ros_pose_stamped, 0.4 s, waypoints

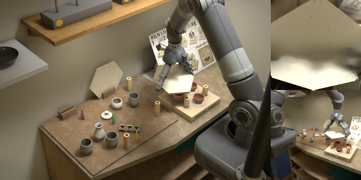R 552 -183 159, -2 -3 -100, 3 -100 3, 152, tips 0 -103 170, 30 100 171, 0 99 173, -30 98 174. Base. Camera -350 920 1163, 58 -55 -60, -69 -73 1
pose: {position: {x: 0.5518, y: -0.1830, z: 0.1592}, orientation: {x: 1.000, y: 0.015, z: -0.010, w: 0.015}}
gripper: {position: 0.1523}
thumb: {thumb_x: 0.0000, thumb_y: -0.1028, thumb_z: 0.1695}
index: {index_x: 0.0303, index_y: 0.1004, index_z: 0.1714}
middle: {middle_x: 0.0000, middle_y: 0.0993, middle_z: 0.1730}
ring: {ring_x: -0.0303, ring_y: 0.0975, ring_z: 0.1740}
base: {forward: 0.0000, left: 0.0000, turn_left: 0.000}

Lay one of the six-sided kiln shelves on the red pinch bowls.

pose: {position: {x: 0.5075, y: -0.2489, z: 0.1458}, orientation: {x: 0.993, y: -0.008, z: -0.115, w: -0.002}}
thumb: {thumb_x: 0.0000, thumb_y: -0.0755, thumb_z: 0.1807}
index: {index_x: 0.0303, index_y: 0.0902, index_z: 0.1762}
middle: {middle_x: 0.0000, middle_y: 0.0812, middle_z: 0.1805}
ring: {ring_x: -0.0303, ring_y: 0.0779, ring_z: 0.1814}
base: {forward: -0.0002, left: 0.0000, turn_left: 0.000}
